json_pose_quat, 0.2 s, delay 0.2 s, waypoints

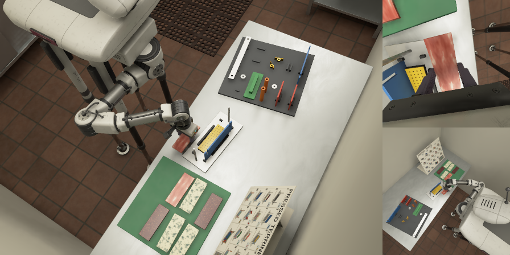R 507 -157 66, 0 -2 -100, -100 4 0, 52. Base. Camera 964 -615 1416, -30 33 -89, 85 53 -9
{"arm": {"position": [0.507, -0.157, 0.066], "rotation": [0.006, 0.691, -0.723, 0.005], "gripper": 0.052}, "base": [0.000, 0.000, 0.000]}

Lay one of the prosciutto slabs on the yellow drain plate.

{"arm": {"position": [0.580, -0.105, 0.062], "rotation": [0.002, 0.662, -0.750, 0.005], "gripper": 0.050}, "base": [-0.001, 0.000, 0.000]}
